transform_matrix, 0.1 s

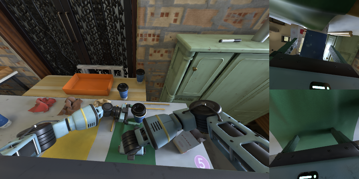R 267 25 13, 0 0 -100, -1 -100 0, 110. L 467 -2 72, -1 -97 -26, 100 -1 0, 110. Base. Head 3 45. Camera 162 4 629, 71 4 -71, 5 -100 0
right matrix: 1.000 -0.010 0.004 0.267 -0.010 -1.000 0.000 0.025 0.004 0.000 -1.000 0.013; gripper: 0.110
left matrix: -0.001 1.000 -0.006 0.467 0.261 -0.006 -0.965 -0.002 -0.965 -0.002 -0.261 0.072; gripper: 0.110
base: 0.000 0.000 0.000
head: 0.054 0.786

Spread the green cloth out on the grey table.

right matrix: 1.000 -0.011 0.000 0.266 -0.011 -1.000 -0.005 0.024 0.000 0.005 -1.000 0.009
left matrix: 0.000 1.000 -0.004 0.467 0.263 -0.004 -0.965 -0.012 -0.965 -0.001 -0.263 0.070
